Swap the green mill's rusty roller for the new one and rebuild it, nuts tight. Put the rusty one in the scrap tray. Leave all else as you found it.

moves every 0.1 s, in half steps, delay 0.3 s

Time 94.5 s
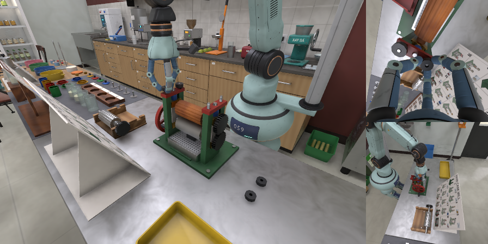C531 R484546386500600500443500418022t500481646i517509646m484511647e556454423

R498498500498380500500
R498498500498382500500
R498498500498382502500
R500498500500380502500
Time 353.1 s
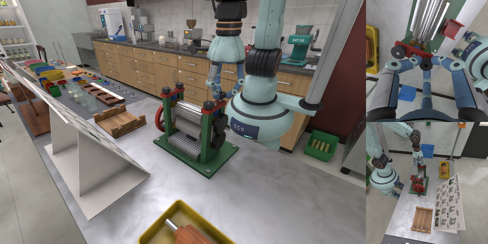C531 R525546369500600500576500565022t500480646i516509646m483509646e573449432

R498502500500594500500
R498502500500614500500
R498504500500620500500
R498504500502622500500
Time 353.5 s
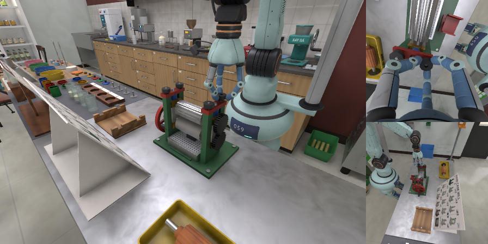C531 R526546369500600500590500544022t500480646i516508646m484510646e573449432

R498502500502622500500
R498502500502618500500
R498502502500622500500i488492494m510490495
R498502502500622500500
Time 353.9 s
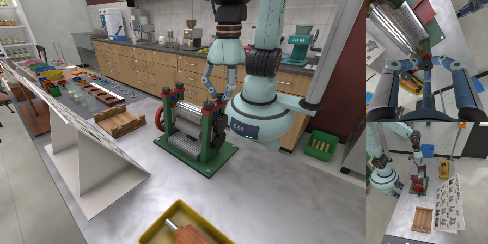C531 R526546369500600500591500458022t500480646i516509646m484510646e573449432

R498502502502618500500
R498504502502618500500
R498504502500620500500
R500502502500622500500
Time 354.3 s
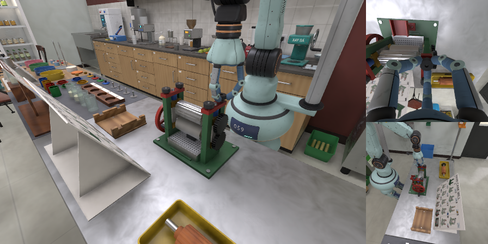C531 R525546368500600500523500403022t500481646i517509646m484511646e573449432

R500502502502620500500
R500502502502620500500
R500502502502622500500i487493493m509489494
R500502502500620500500
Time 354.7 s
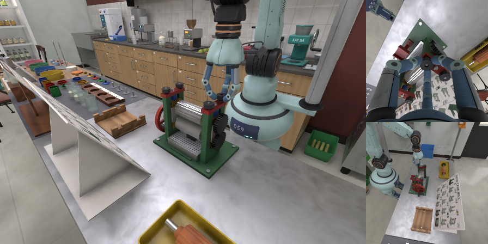C531 R525546368500600500439500421022t500480646i517509646m484510646e573449432

R500502502500620502500
R502502502502620502500
R502502500502620500500
R502502500500618500500
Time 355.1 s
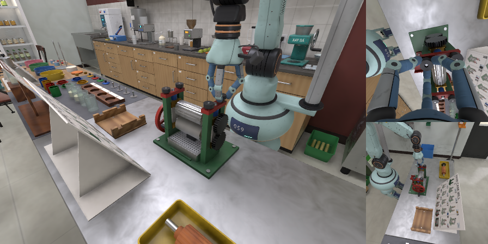C531 R525547368500600500400500499022t500480646i516509646m484510646e573449431

R502502500500618500500
R502502500500618500500
R500502498502620500500t500508497i491494496m508493496
R500502498502620502500t500503499i497498499m503497499
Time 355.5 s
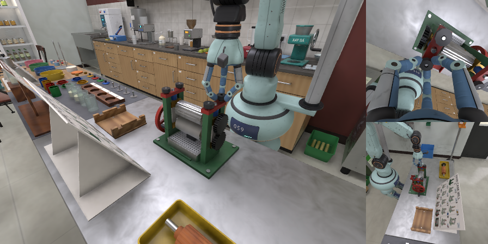C531 R525547369500600500438500578022t500480646i516509646m484510646e573449432

R500502498502612502500t500499500i501501500m499500500
R500502498500570500500t500497500i503501500m497501500
R500502498500524500500t500496500i503502500m497501500
R500502500
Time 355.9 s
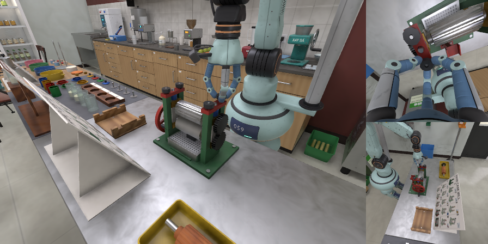C531 R525547369500600500521500598024t500480646i517509646m483511647e573449431

Rt500499500
R500500500500492500500i502501500m498501500
R500500500500450500500t500499500
R500500500500406500500
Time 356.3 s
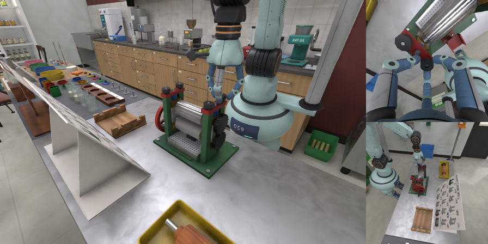C531 R525547369500600500541500591031t500476646i520511646m480512647e573449431

R500500500498386500500t500499501i501501500
R500500500498380498500m499500500
R500500500500382498500
R500500500500380500500
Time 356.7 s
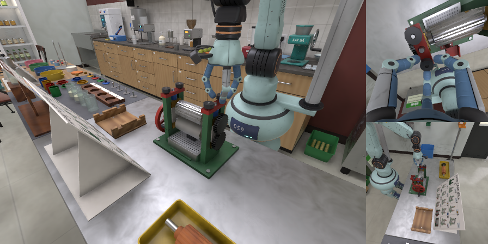C531 R525547369500600500494500600033t500475646i521512646m479513647e573449431

R500500500498380500500
R500498500498382500500
R500498500500382500500
R500500500500380498500
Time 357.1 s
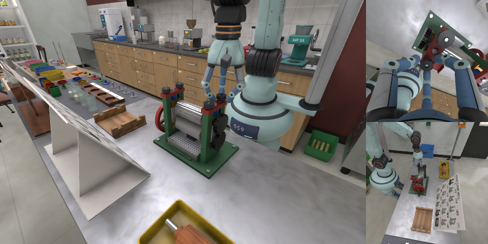C531 R525547369500600500418500557035t500475647i522513646m478513647e573449431

R500500500500382498500
R498500500500382500500
R500500500500382500500
R500500500500382498500
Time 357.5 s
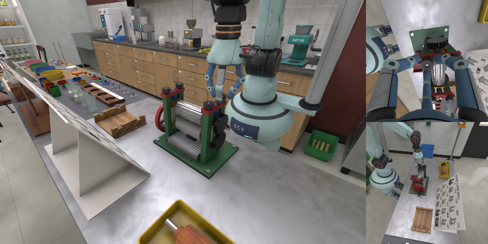C531 R525547369500600500404500472034t500475647i521513646m478513647e573449432

R500500500498382498500
R500500500498382500500
R500500500500382500500
R500500500500380500500
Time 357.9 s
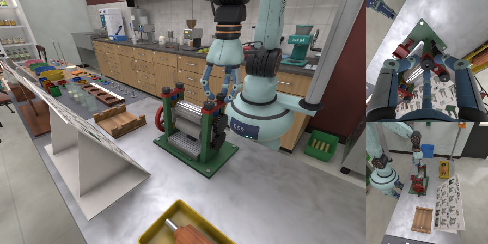C531 R525547369500600500462500407034t500475647i521513646m478513647e573449431

R500500500500382500500
R500500500500380500500
R500500500500382498500
R500500500500380498500t500506500i497498500m504498500
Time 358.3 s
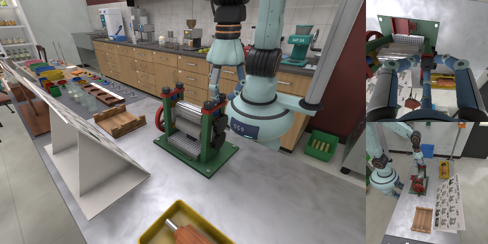C531 R525547369500600500549500413034t500475647i521513646m478512647e573449432

R500500500498380500500
R500500500498388500500t500506500i496498500m505498500
R500500500500430500500t500501500i496498500m505498500
R500500500500476500500i496498500m501500500
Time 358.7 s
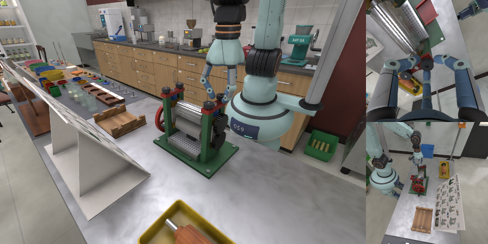C531 R525547369500600500599500484030t500478647i520512646m480512647e572449431

Rt500502499i500499500m502500499
Rt500507497i495497497m507497497
R500500500500508500500t500510496i491494495m512494495
R500500500500550500500
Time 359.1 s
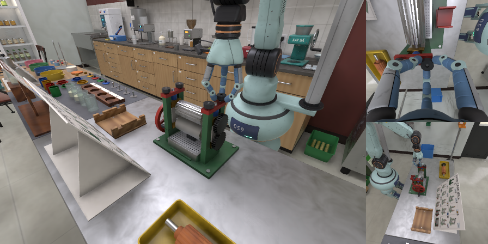C531 R525547369500600500597500526026t500480647i517511647m481510647e573449432

R500500500500596500500
R500500500502616500500t500509496i490495495m510494495
R500500500502618500500t500510496i488495495m511493495
R502500500502618502500t500511495i487494494m513492493
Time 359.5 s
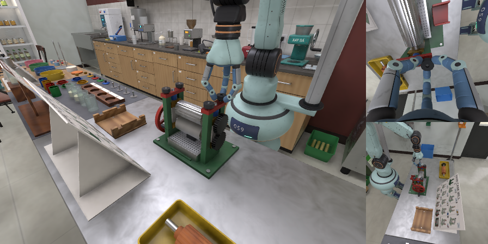C531 R525547368500600500600500500023t500481647i517509646m483510647e573449432

R502498500500618502500t500512495i486494493
R500500500500620500500
R500500500500620500500
R500498500500620500500
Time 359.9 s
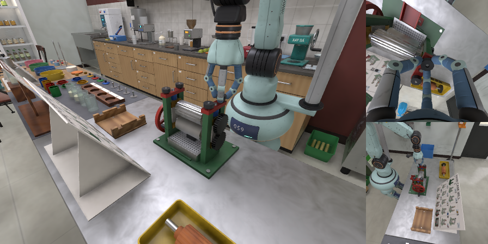C531 R525547369500600500563501422022t500481647i517509646m483509646e573449431

R500498498500620500500
R500500498502618500500
R500500498502620500500
R500498500500618502500
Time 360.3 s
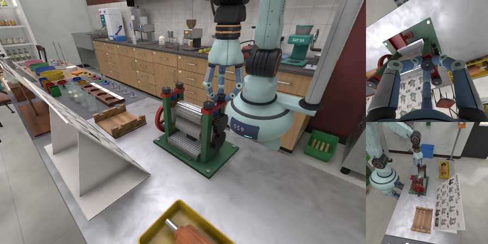C531 R525547369500600500478500402022t500482647i517510646m483509646e573449432

R498498500500620502500
R498500500500618500500
R498500500500620500500
R498498500500618502500
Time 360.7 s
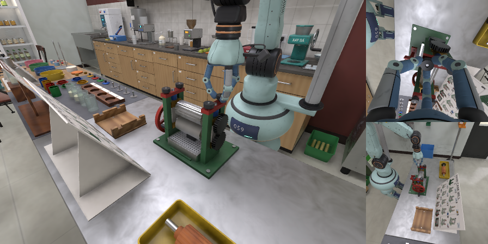C531 R525547369500600500410500456022t500481647i517510646m483509646e573449432

R498498500502618502500
R498500500502618500500
R498500500500620500500
R498498502500620502500
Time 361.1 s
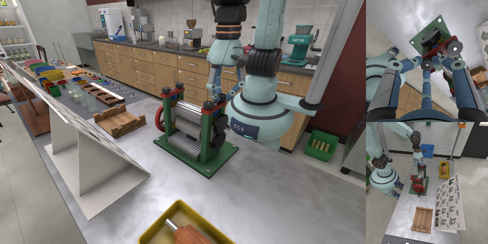C531 R525547369500600500410500543022t500481647i517509646m483509646e573449432

R498498502502618502500t500509496i490495495m510495495
R498500502502620500500t500503499i497498499m504498499
R498500502500602500500t500499500i501501500m499501500
R500498502500518500500t500497500i503502500m498501500
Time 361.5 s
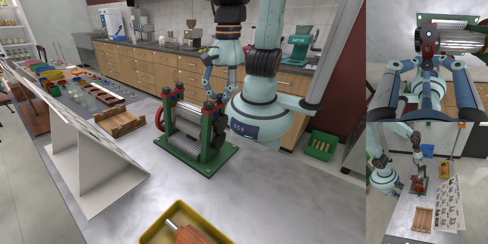C531 R525547368500600500478500597022t500481647i517510646m483509646e573449432

R500500502500430500500t500495500i504503500m496502500
R500500500500390500500t500494499i505503500m496503499
R500500500500384500500t500496500i502501501m498503500
R500500500500382500500t500499500
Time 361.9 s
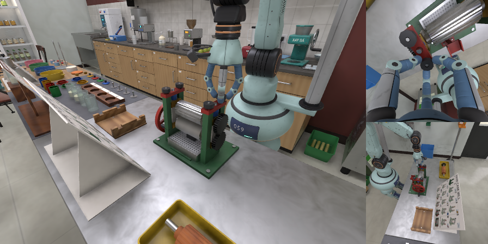C531 R525547369500600500515500599028t500479647i519511646m480510647e573449432

R500500500498382500500
R500500500498380498500
R500500500500382498500
R500500500500382500500i501500500
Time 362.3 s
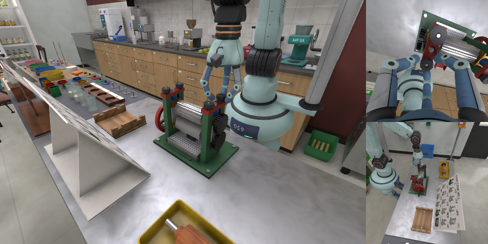C531 R525547369500600500433500575035t500474647i522513647m478513647e573449431

R500500500500382500500i501500500
R500500500500382498500
R500500500500382498500
R500500500498382500500
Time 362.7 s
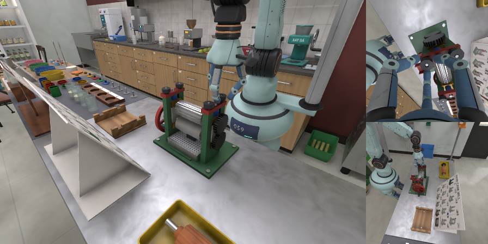C531 R525547369500600500400500494035t500475647i521512647m478513647e573449432

R500500500498380500500
R500500500500382498500
R500500500500382498500
R500500500500384500500
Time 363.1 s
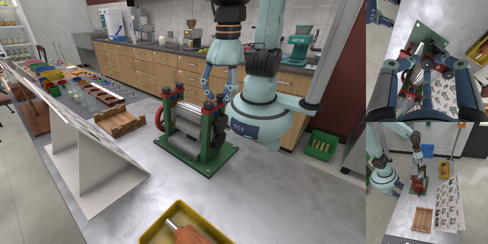C531 R525547369500600500443500418035t500475647i522512647m478513647e573449432

R500500500500382500500
R500500498498380500500
R500500498498382500500
R500500500500380500500
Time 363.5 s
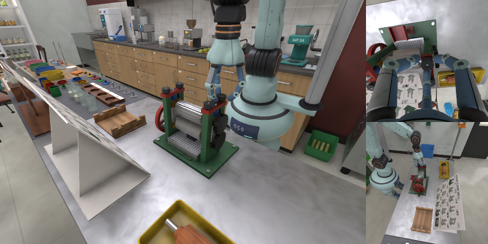C531 R525547369500600500528500404035t500475647i522512647m478513647e573449432

R500500502500380500500t500506500i495497500m504497500
R500500500500384500500
R500500500500392500500t500506500i495497500m505497500
R500500500500432500500t500506500i495497500m505497500
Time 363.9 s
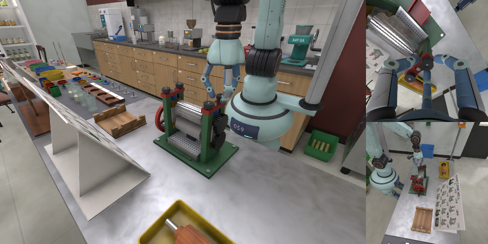C531 R525547369500600500593500463035t500475647i522512647m478513647e573449432

R500500500500476500500t500501500i499500500m502499500
Rt500505497i494497497m506497497
Rt500509495i489493494m511494494
R500500500500508500500
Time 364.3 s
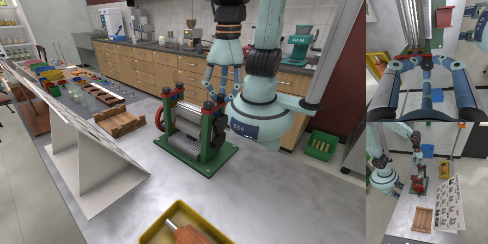C531 R525547369500600500597500525025t500481648i517510648m482510648e573449432

R500500500500550500500i490494495
R500500500500594500500
R500500500500614500500i489495495m510493495
R500500500500620500500t500510496i487495494m511492494
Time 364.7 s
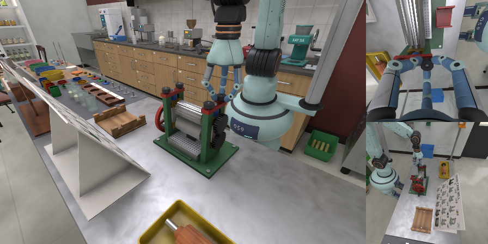C531 R525547369500600500598500518023t500481647i517509647m483510647e573449432

R500500500500618500500t500511495i486494493m512491493
R500500500502618500500i485494493m513491493
R500500498502618500500
R498500498502618502500
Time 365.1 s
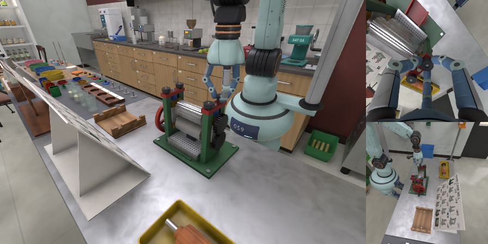C531 R525547369500600500578500438022t500481646i517509647m483510646e573449432

R498498500500620502500
R498498500500618500500
R498500500500620500500
R498500500500620500500
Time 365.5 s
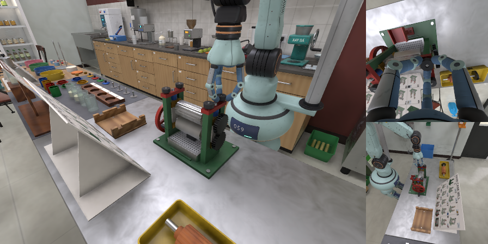C531 R525547369500600501501501400022t500481646i517509647m483510646e572449431

R498498500500618502500
R498498500502620502500
R498500500502618500500
R498500502500620500500i485495493m512490493
